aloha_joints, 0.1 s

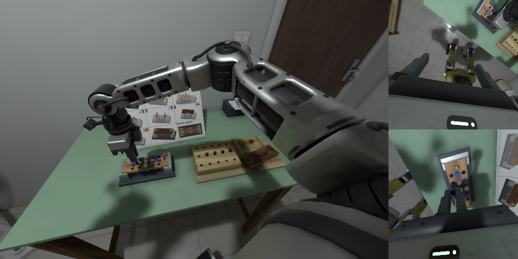R joints 102 12 -109 83 -76 76 -2, 464 -15 123, 0 0 -100, 94 -35 0, 13. L joints 153 40 -110 107 -39 100 -117, 304 156 407, 0 0 -100, 0 -100 0, 110. Torso joints 387. Base. Head -31 39. Camera 114 -44 471, 67 -40 -63, -52 -86 0
[2.678, 0.702, -1.922, 1.872, -0.681, 1.741, -2.046, 1.00, 1.789, 0.210, -1.902, 1.457, -1.321, 1.323, -0.037, 0.11, 0.387, 0.000, 0.000, 0.000, -0.541, 0.681]

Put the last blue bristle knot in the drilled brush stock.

[2.677, 0.703, -1.922, 1.872, -0.681, 1.741, -2.046, 1.00, 1.770, 0.209, -1.913, 1.459, -1.339, 1.301, -0.033, 0.00, 0.387, 0.000, 0.000, 0.000, -0.541, 0.681]
